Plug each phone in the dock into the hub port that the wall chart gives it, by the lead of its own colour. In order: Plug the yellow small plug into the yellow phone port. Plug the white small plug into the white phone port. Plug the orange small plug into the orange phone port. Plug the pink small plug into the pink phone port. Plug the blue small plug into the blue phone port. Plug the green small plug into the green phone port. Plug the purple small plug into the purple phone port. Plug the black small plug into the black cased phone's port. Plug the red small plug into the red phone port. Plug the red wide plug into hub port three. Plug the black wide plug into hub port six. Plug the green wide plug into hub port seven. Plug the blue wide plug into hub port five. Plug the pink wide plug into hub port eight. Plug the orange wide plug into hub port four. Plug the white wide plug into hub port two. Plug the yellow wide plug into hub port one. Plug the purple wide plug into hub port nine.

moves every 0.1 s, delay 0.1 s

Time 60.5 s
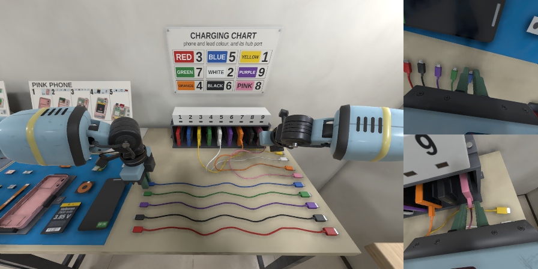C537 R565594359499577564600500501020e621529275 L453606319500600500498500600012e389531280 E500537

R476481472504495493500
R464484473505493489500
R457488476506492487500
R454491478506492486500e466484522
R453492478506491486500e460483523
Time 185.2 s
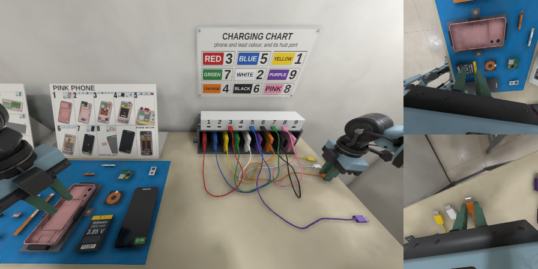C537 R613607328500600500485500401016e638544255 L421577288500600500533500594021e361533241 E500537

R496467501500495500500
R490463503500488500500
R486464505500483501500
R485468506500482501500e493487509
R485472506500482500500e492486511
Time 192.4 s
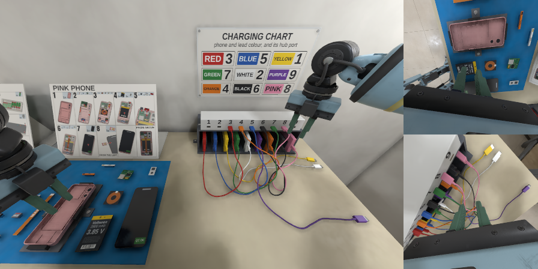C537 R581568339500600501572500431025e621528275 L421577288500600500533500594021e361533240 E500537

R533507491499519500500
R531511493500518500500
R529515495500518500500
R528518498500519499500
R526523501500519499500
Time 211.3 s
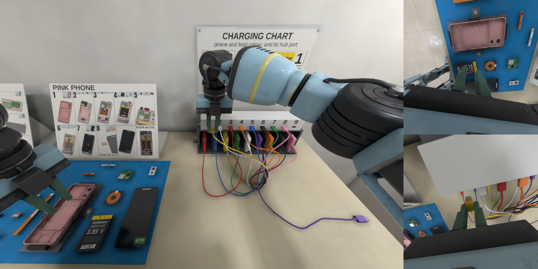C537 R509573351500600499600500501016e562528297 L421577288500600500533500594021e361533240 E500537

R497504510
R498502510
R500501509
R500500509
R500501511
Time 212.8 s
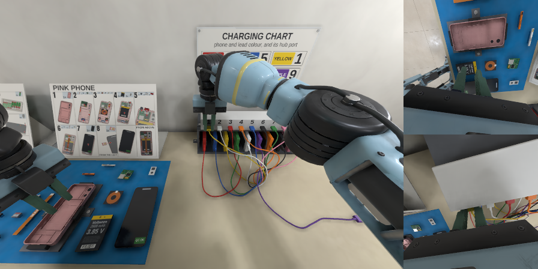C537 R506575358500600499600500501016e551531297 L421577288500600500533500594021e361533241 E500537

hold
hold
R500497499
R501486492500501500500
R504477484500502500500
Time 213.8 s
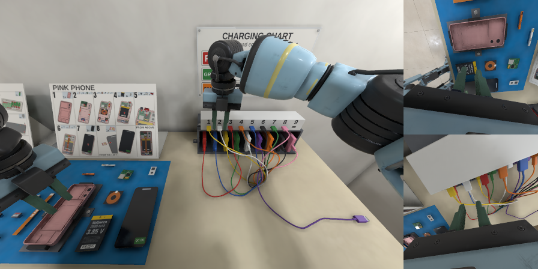C537 R518567347500600501599500484025e574525296 L421577288500600500533500594021e361533240 E500537

R545503475499520500500e552498484
R545504476500520500500e551500480
R546504476500520500500e548501478
R546504475499519500500
R545506475499519500500
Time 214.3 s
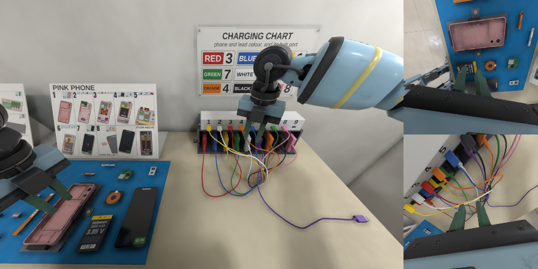C537 R542569334500600501586501450025e603524287 L421577288500600500533500594021e361533240 E500537

R544508475500519499500
R544510474500519499500
R545512473499519500500
R545514473499519500500e535511463
R545516473500519500500e532510460
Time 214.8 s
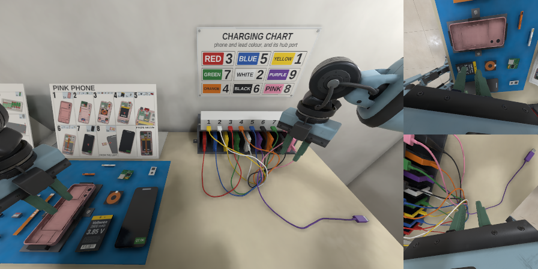C537 R570575319500600500560500420025e630530266 L421577288500600500533500594021e361533240 E500537

R544517473500519500500
R544519472500519500500
R543521472499518499500
R543521472499518499500
R543521473500519500500
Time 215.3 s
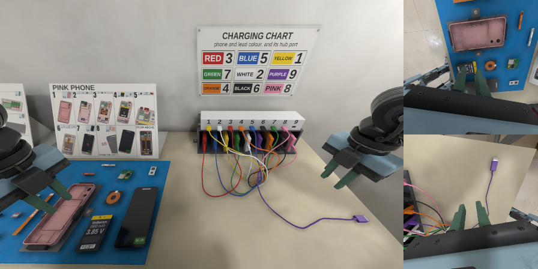C537 R592584305500600500531500405025e642537247 L421577288500600500533500594021e361533240 E500537

R540523474500517500500
R536524476499515499500
R524524484499510499500
R510521494500505500500
R502513499
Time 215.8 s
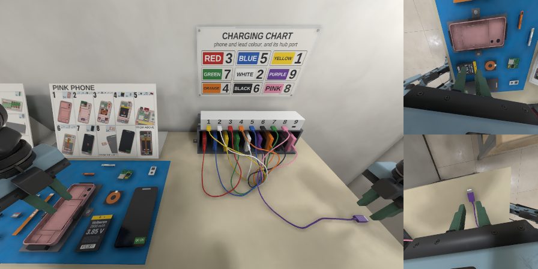C537 R611596293500600500502500400025e648546225 L421577288500600500533500594021e361533240 E500537

R500505500
hold
hold
hold
R499508500500498500500
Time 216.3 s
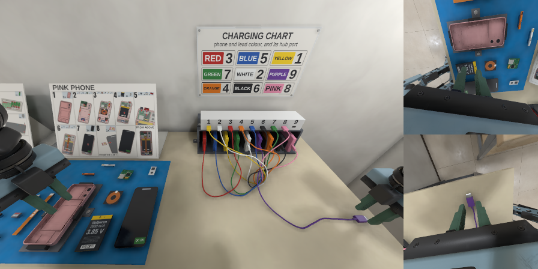C537 R612600292500600500501500400025e648546224 L421577288500600500533500594021e361533240 E500537

R499515500500497500500
R499516500
R500512500
R500506500
hold
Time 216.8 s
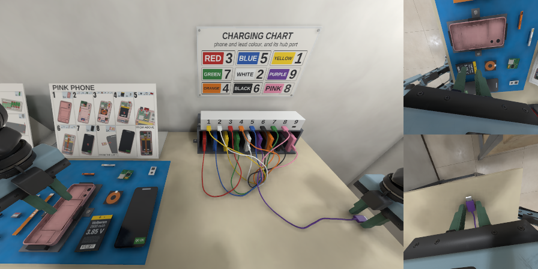C537 R612606292500600500504500400025e648547224 L421577288500600500533500594021e361533240 E500537

hold
hold
hold
R500500500500500500475
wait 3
R500493500
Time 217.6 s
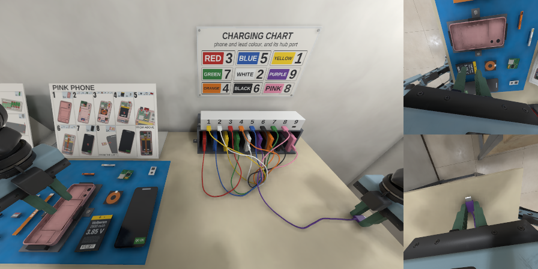C537 R612606292500600500503500400016e648547224 L421577288500600500533500594021e361533240 E500537

R500480501500499500500
R498471506500495500500
R497468515500488500500
R496471522500484500500
R496476524500482500500e495488525
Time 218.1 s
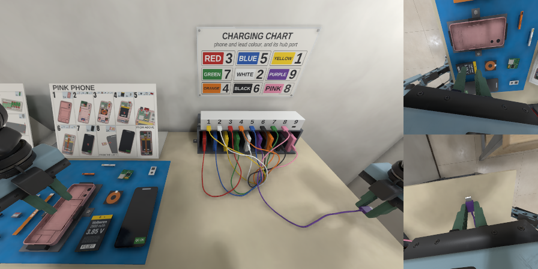C537 R611594297500600500516500401016e647544230 L421577288500600500533500594021e361533240 E500537

R496479524500482500500e494487524 Le500498499
R496480524500483500500
R496481523500483500500
R496481523500482500500
R496482524500482500500
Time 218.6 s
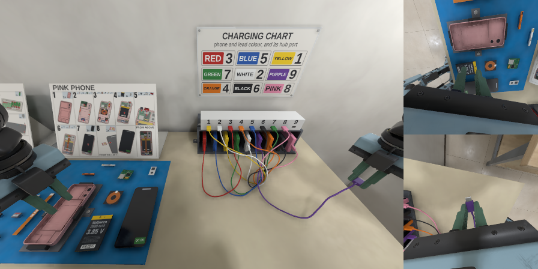C537 R609583309500600500544500410016e644539241 L421577288500600500533500594021e361532240 E500537

R496483524500482500500
R496485524500482500500
R495487523500482500500
R495488523500482500500e488489520
R496490524500482500500
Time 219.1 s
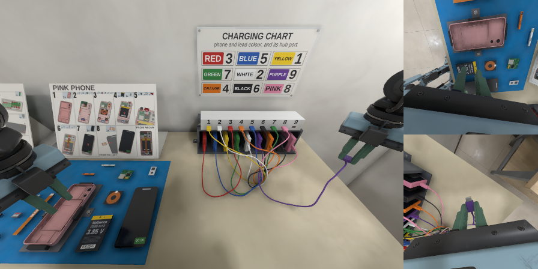C537 R606575322500600500572500431016e639534253 L421577288500600500533500594021e361532240 E500537

R496491524500482501500
R496494523500482501500
R496496523501482500500
R496498523501483500500
R496499524500483500500
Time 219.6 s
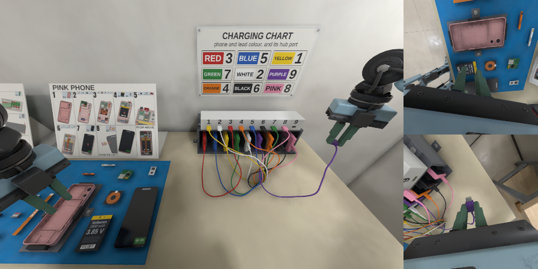C537 R604570334500600500591500460016e631531264 L421577288500600500533500594021e361532240 E500537

R496500524500482500500
R496500523500482500500
R496500521501484500500
R497500517501487500500
R498501512500491500500
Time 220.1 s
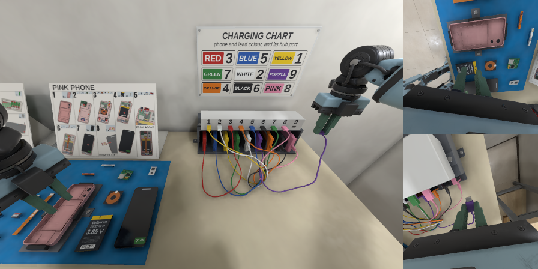C537 R602570347500600500600500491016e622530274 L421577288500600500533500594021e361532240 E500537

R499500507500495500500
hold
R500500500
R500500499500500500500
hold
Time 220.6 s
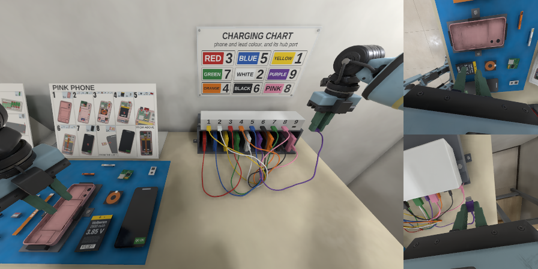C537 R601570351500600500600500500016e619530277 L421577288500600500533500594021e361532240 E500537

R500500500
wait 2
R491502501
R481505503
R478509506
R481511507e491499507
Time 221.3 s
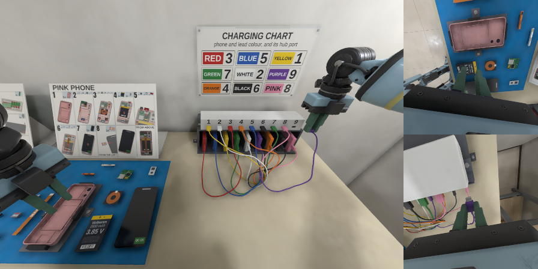C537 R596571351500600500600500500016e618530278 L421577288500600500533500594021e361532240 E500537

R488510508e491501508
R493507509e491503508
R497505510e490502509
R499501510
R499500509
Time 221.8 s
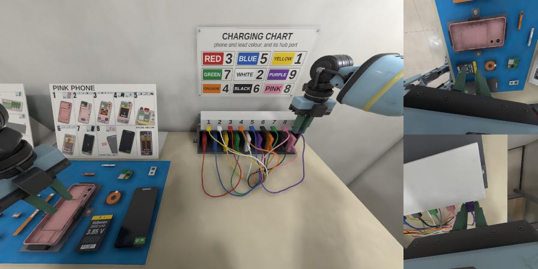C537 R591576356500600500600500500016e613531283 L421577288500600500533500594021e361532240 E500537

R500500509
R500501511
R500501513
hold
hold
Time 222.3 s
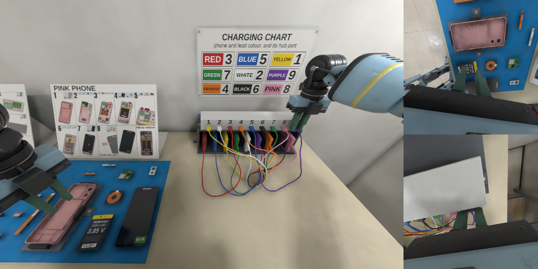C537 R591576360500600498600500501016e607532287 L421578288500600500533500594021e361532241 E500537

R500501505
R500501503
R500501503
hold
hold
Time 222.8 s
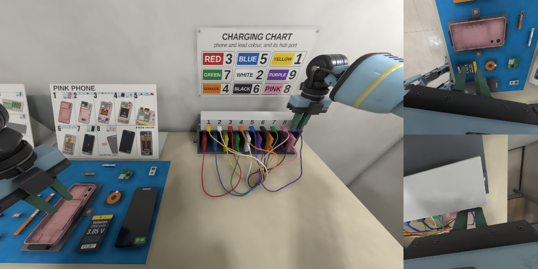C537 R591576359500600499600500500016e608531286 L421578288500600500533500594021e361532241 E500537

R500501503501500500510
R500501503501500500509
hold
hold
R500494496
